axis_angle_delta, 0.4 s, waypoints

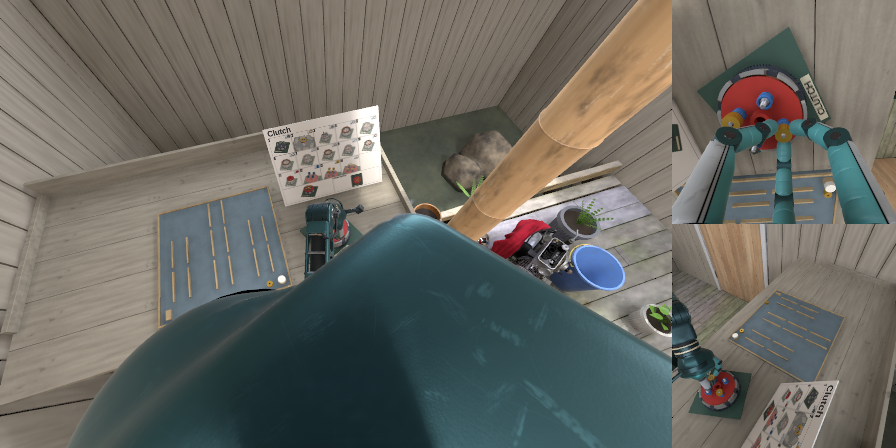R 310 -340 94, 0 0 -100, -33 94 0, 18, tips 0 -17 153, 14 8 153, -16 9 153. Base. Head -53 63. Camera 68 -51 885, 28 -36 -89, -79 -61 0

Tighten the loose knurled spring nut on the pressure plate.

position: 0.0 0.0 -0.1; rotation: 0.00 0.00 -1.00 24.3; gripper: 0.0; thumb: 0.0 2.3 -1.4; index: -2.6 -1.5 -1.8; middle: 2.6 -1.5 -1.8
base: 0.0 0.0 0.0
head: 0.1 0.0
